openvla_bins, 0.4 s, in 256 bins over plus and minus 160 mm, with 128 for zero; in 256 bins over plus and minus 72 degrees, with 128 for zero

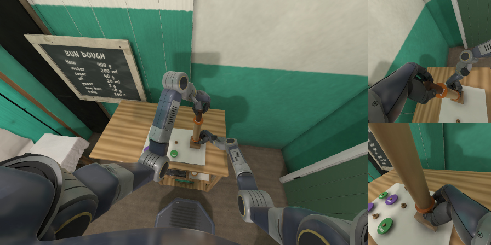R 82 113 865, -74 42 53, -4 -81 58, 11, tips 16 30 124, 16 65 125, 6 45 62, -10 43 56, -22 42 51. L 77 -51 633, 0 58 81, -86 42 -30, 19, tips 16 -30 124, 21 -62 125, 4 -65 125, -12 -60 122, -27 -62 109. Base. Head 8 54. Camera 841, 0 -59 -81

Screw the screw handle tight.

128 128 128 128 128 128 0 128 128 128 128 128 128 128 128 128 128 128 128 128 128 128 126 129 128 128 176 194 10 128 127 128 128 127 128 128 128 128 128 128 128 128 128 128 128 128 128 128 128
